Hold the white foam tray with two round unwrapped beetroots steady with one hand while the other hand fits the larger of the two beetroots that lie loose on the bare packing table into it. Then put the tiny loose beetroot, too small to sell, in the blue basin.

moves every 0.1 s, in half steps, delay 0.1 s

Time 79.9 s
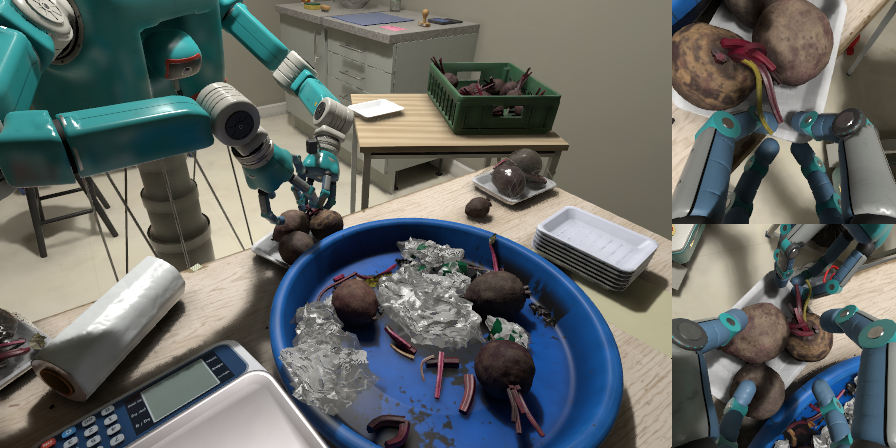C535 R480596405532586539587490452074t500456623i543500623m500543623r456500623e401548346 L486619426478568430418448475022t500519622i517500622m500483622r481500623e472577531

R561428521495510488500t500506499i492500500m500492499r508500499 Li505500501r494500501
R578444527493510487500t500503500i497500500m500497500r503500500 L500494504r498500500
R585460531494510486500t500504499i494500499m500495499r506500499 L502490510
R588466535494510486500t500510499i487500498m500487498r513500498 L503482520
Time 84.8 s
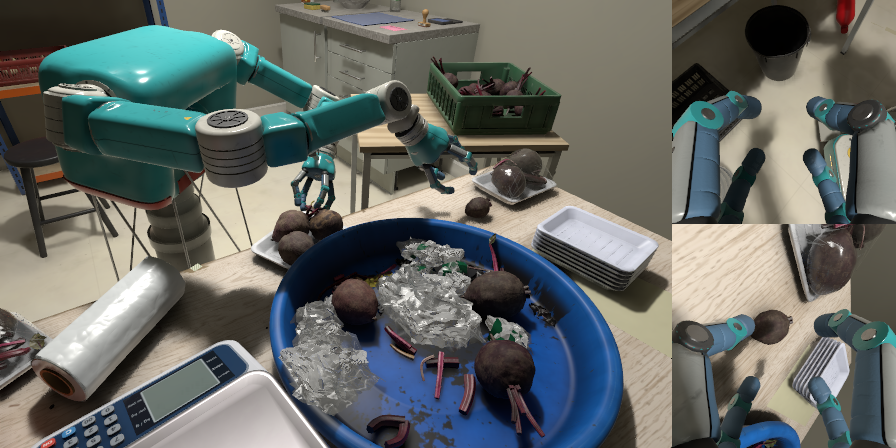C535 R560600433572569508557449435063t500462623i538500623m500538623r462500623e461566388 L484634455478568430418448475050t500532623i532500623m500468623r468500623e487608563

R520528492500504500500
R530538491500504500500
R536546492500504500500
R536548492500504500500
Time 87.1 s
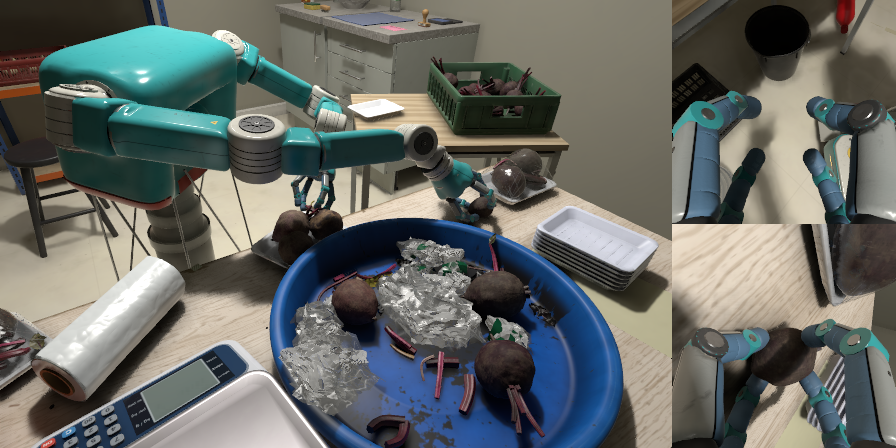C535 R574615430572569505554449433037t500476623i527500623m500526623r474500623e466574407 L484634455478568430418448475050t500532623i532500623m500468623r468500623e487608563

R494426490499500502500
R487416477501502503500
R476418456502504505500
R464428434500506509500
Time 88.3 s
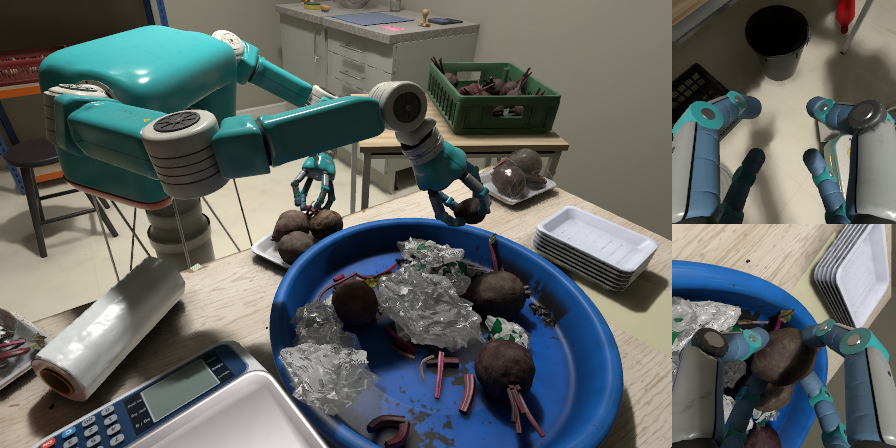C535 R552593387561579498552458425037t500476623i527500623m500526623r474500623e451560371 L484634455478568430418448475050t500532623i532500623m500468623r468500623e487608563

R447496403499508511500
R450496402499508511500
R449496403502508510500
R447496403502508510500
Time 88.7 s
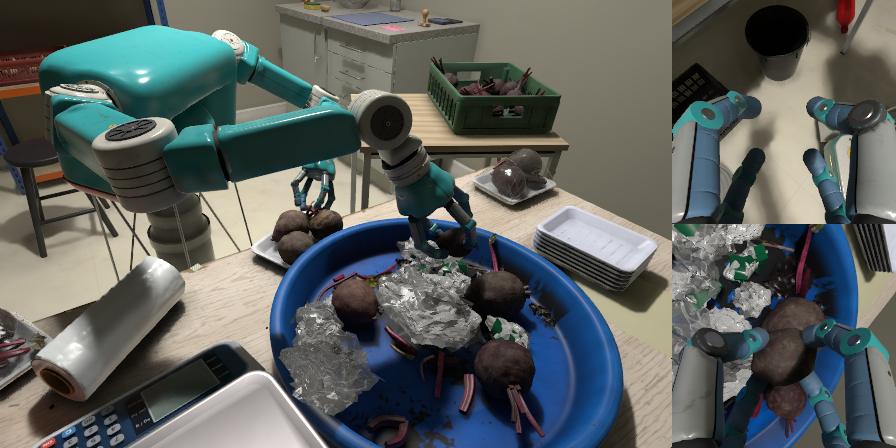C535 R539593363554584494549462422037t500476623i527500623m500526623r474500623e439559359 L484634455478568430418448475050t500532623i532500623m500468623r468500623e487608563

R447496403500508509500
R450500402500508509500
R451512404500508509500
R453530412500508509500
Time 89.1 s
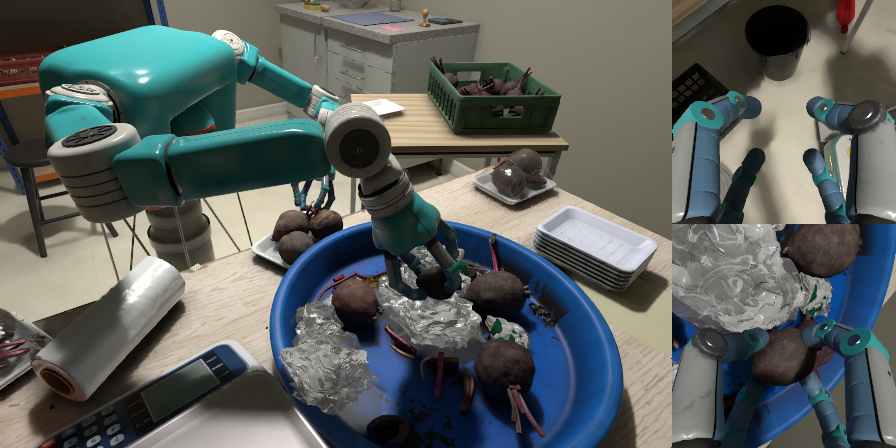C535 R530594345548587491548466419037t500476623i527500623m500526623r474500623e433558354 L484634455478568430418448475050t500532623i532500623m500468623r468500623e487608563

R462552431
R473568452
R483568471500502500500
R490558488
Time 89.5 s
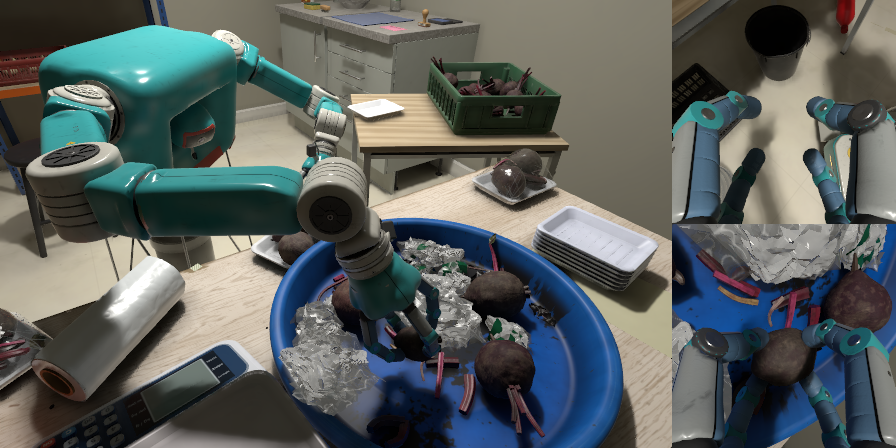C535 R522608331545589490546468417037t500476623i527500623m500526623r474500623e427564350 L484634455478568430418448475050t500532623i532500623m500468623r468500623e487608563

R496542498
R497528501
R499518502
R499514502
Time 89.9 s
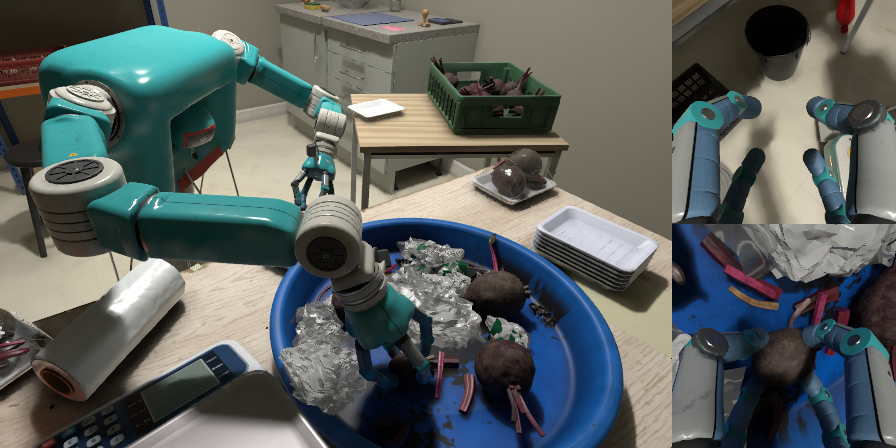C535 R522616330545589490546467417037t500476623i527500623m500526623r474500623e426567350 L484634455478568430418448475050t500532623i532500623m500468623r468500623e487608563

R498508499
hold
R498504499
hold
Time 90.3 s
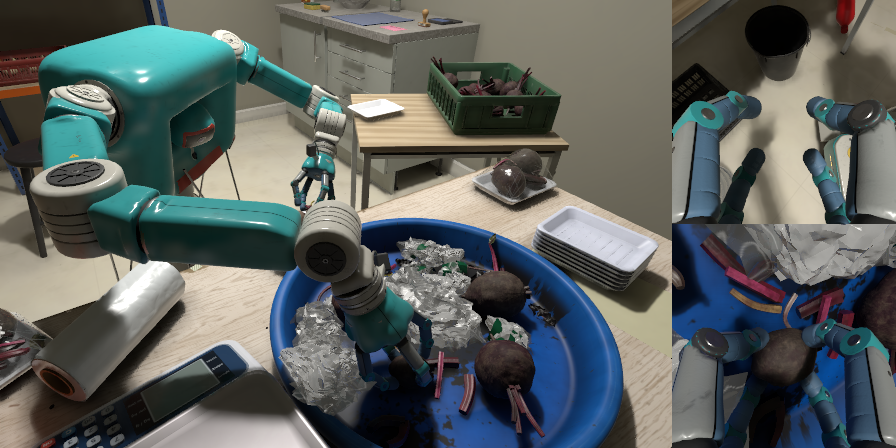C535 R522616330545589490546467417037t500476623i527500623m500526623r474500623e426568350 L484634455478568430418448475050t500532623i532500623m500468623r468500623e487608563

hold
hold
hold
hold
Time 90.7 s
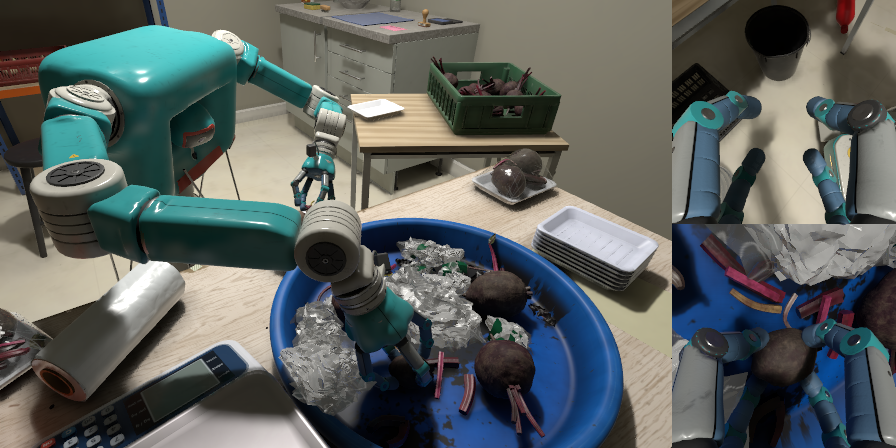C535 R522616330545588490546467417037t500476623i527500623m500526623r474500623e426568350 L484634455478568430418448475050t500532623i532500623m500468623r468500623e487608563

hold
hold
hold
hold
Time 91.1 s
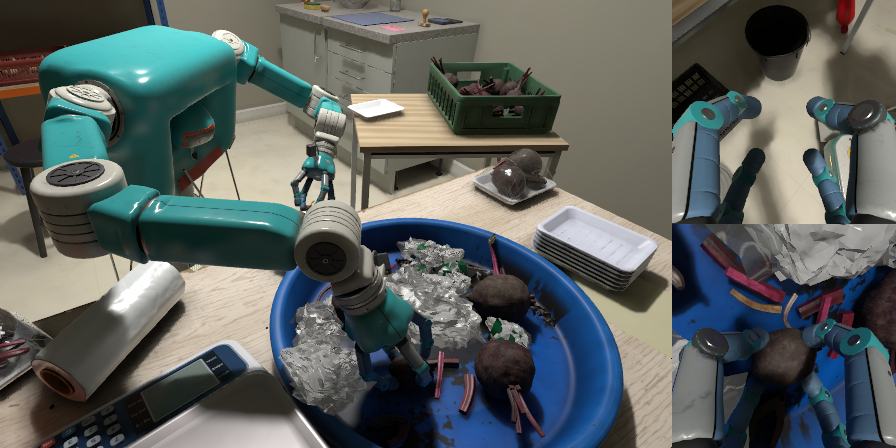C535 R522616330545588490546467417037t500476623i527500623m500526623r474500623e426568350 L484634455478568430418448475050t500532623i532500623m500468623r468500623e487608563

hold
hold
hold
Rt500510497i485500495m501486495r514500495
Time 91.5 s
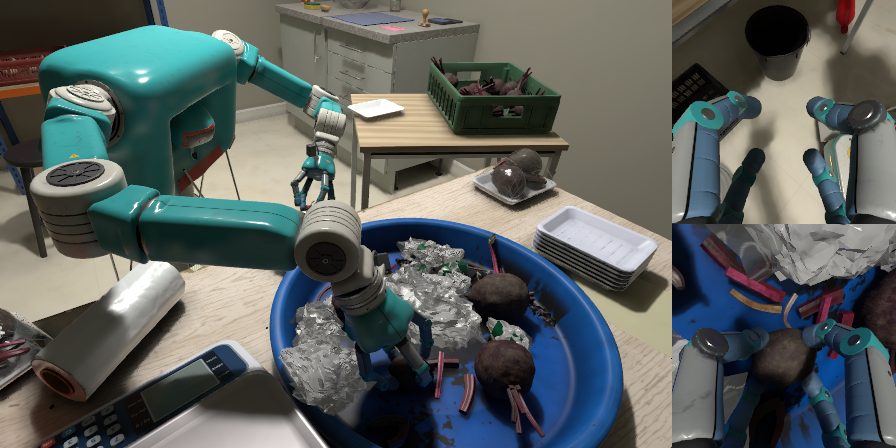C535 R522616330545589490546467417037t500476623i527500623m500526623r474500623e426568350 L484634455478568430418448475050t500532623i532500623m500468623r468500623e487608563

R498506499t500503499i496500499m500496499r504500499
Rt500499500i501500500m500501500r499500500
R498502499t500498500i502500500m500502500r498500500
R498496499t500497500i503500500m500503500r497500500
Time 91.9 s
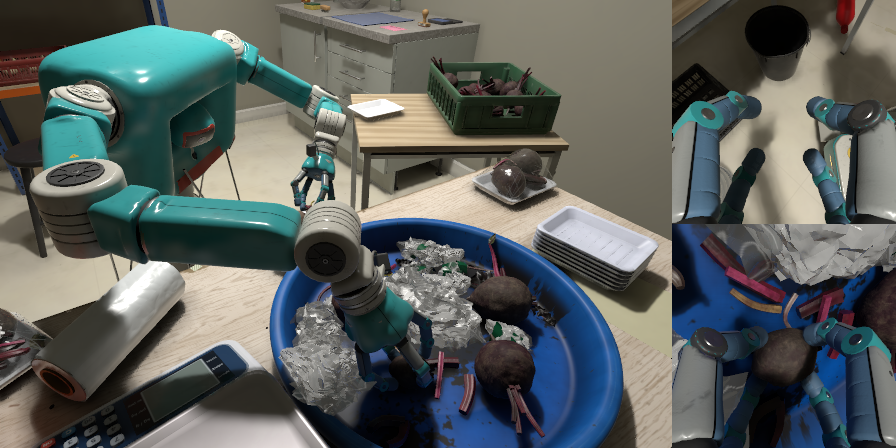C535 R522617330545589490546467417042t500474623i529500623m500529623r472500623e426568350 L484634455478568430418448475050t500532623i532500623m500468623r468500623e487608563

R497484501t500496500i503500500m500504500r496500500
R497470501i503500500
R497460501t500497500i501500500m500501500
R495448502t500498500
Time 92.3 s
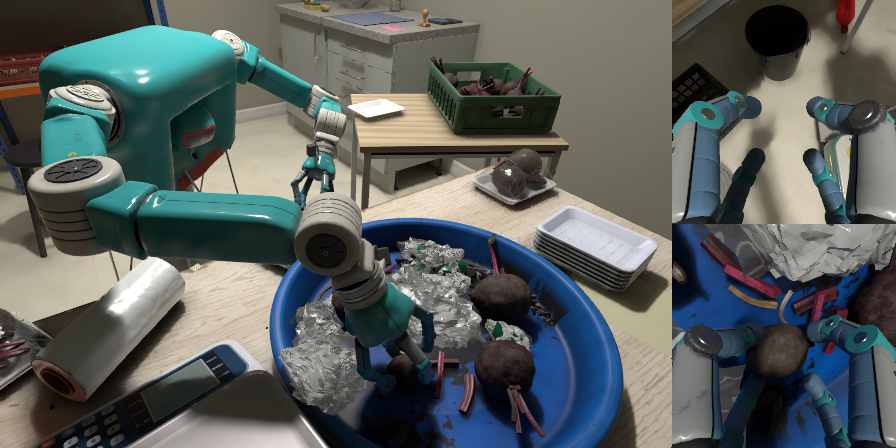C535 R522612330545589490546467417049t500470623i532500623m500532623r469500623e426566350 L484634455478568430418448475050t500532623i532500623m500468623r468500623e487608563

R492436503t500495500i503500500m500503500r496500500
R487422502t500491500i507500500m500508500r492500500
R484414505i507500500
R478410507
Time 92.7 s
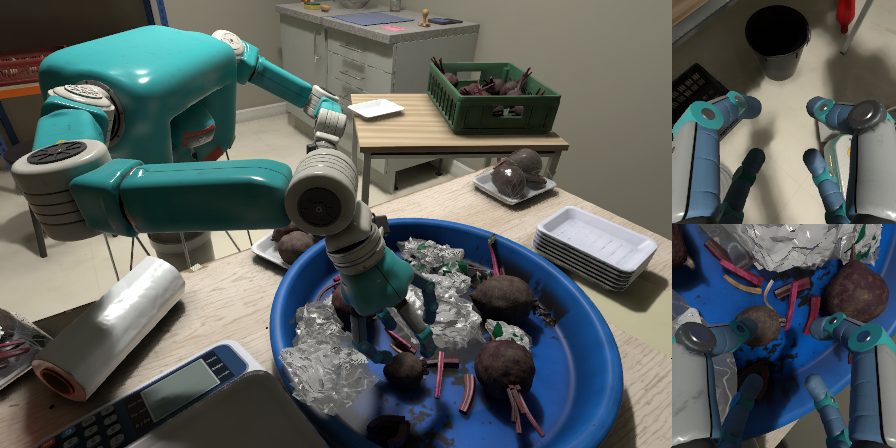C535 R519597331545589490546467417062t500462623i537500623m500537623r463500623e424559349 L484634455478568430418448475050t500532623i532500623m500468623r468500623e487608563

R474410507
R472420506
R475436505r499500500
R482456504
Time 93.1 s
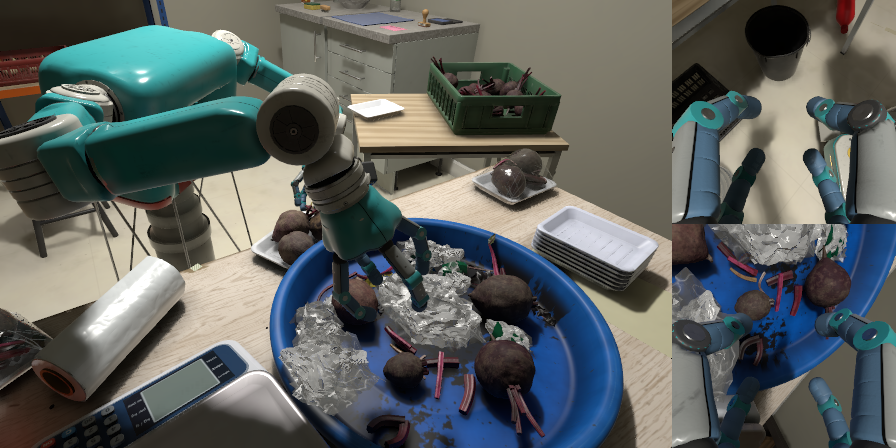C535 R515582332545589490546467417066t500460623i539500623m500539623r461500623e422553348 L484634455478568430418448475050t500532623i532500623m500468623r468500623e487608563

R490472502
R495486502
R497494501
hold
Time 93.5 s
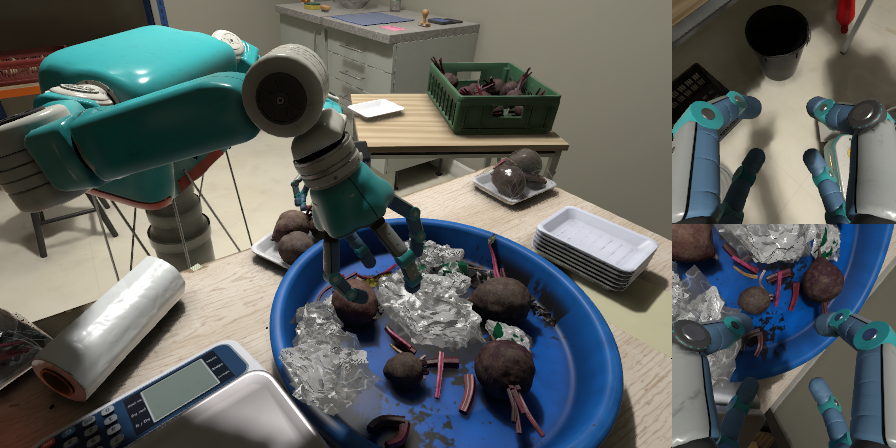C535 R513577332545589490546467417066t500460623i539500623m500539623r461500623e420551348 L484634455478568430418448475050t500532623i532500623m500468623r468500623e487608563

hold
hold
hold
hold
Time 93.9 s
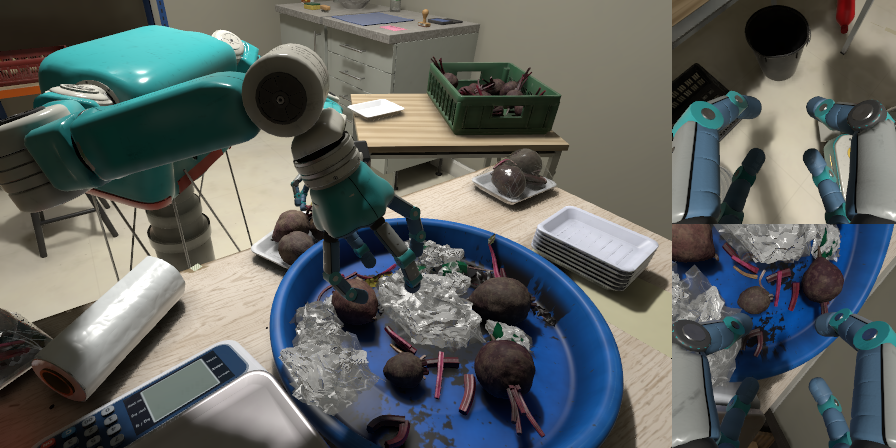C535 R513577332545589490546467417066t500460623i539500623m500539623r461500623e420551348 L484634455478568430418448475050t500532623i532500623m500468623r468500623e487608563

hold
hold
hold
hold
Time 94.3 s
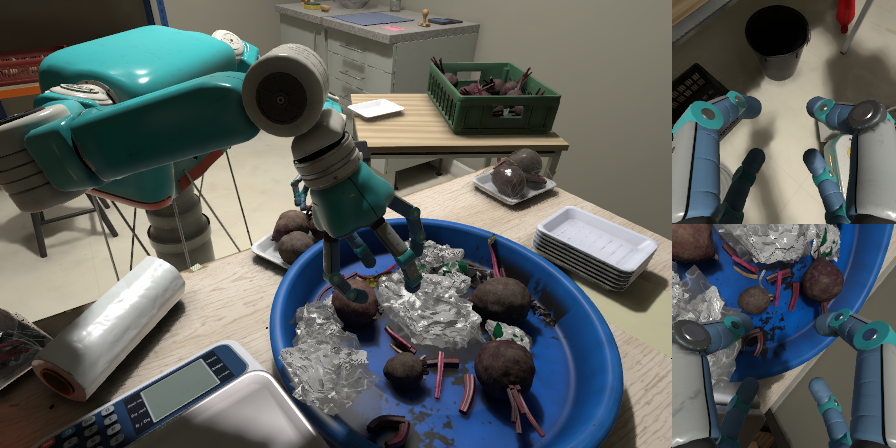C535 R513577332545589490546467417066t500460623i539500623m500539623r461500623e420551348 L484634455478568430418448475050t500532623i532500623m500468623r468500623e487608563

done
